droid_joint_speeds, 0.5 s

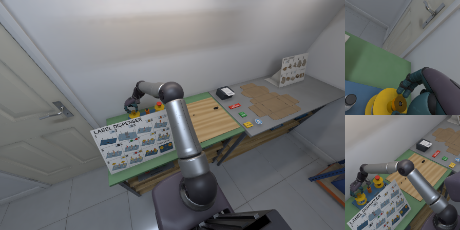R joints 2 60 18 56 22 52 -79, 695 177 120, 0 -1 -100, 30 95 -1, 31, tips 15 23 124, 24 69 126, 6 69 125, -10 40 66, -21 39 59. Torso joints 700. Base. Camera 16 124 764, 62 -25 -75, -37 -93 0

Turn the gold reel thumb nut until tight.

[-0.09, 0.34, 0.08, -0.68, -0.17, 0.74, -0.43, 0.89, 0.001, 0.012, -0.004, -0.001, -0.010, -0.002, 0.000, -0.009, -0.003, 0.000, 0.001, -0.002, 0.000, 0.001, -0.002, 0.000, 0.000, 0.000, 0.000]
